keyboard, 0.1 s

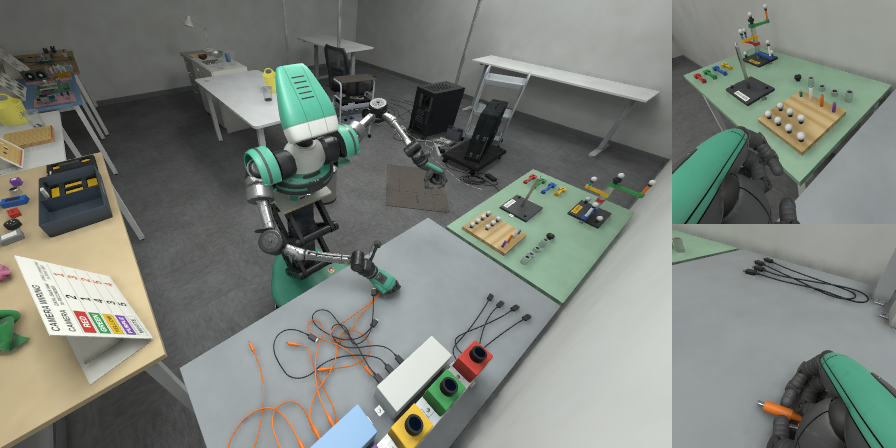R 250 972 696, 31 87 38, 76 0 -64, 2, tips 18 33 107, 19 57 108, 7 44 74, -10 40 66, -21 39 59. L 484 758 1078, 10 88 -47, -98 0 -20, 14, tips 17 -27 107, 17 -68 108, 6 -43 74, -10 -40 66, -21 -39 59. Base. Camera 1748, 2 68 74, 100 -2 0

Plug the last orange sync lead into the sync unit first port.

R> x2 L> x1
